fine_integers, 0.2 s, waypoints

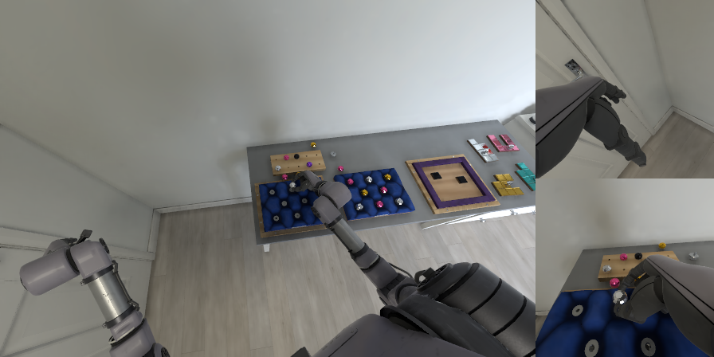R 442 -309 70, 33 51 -80, 75 -65 -10, 12, tips 15 28 125, 22 65 125, 5 44 64, -12 42 57, -28 39 52. L 574 428 168, 15 -3 -99, -71 -70 -9, 96, tips 15 12 123, 26 -105 124, 5 -106 125, -16 -106 122, -40 -102 103. Base. Camera 214 -33 802, 39 -23 -89, -52 -85 0
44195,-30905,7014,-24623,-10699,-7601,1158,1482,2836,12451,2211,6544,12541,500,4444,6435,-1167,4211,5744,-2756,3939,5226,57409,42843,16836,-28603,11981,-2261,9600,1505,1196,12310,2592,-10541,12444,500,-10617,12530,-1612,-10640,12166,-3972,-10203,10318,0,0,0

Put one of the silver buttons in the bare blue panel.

43693,-30325,5992,-24565,-10675,-7631,0,1574,3554,12244,2112,5862,12351,500,4400,6461,-1156,4214,5736,-2725,3908,5250,57460,42817,16853,-28608,11979,-2271,9600,1500,1195,12310,2592,-10540,12445,500,-10616,12531,-1612,-10640,12165,-3972,-10202,10319,5,-5,-1
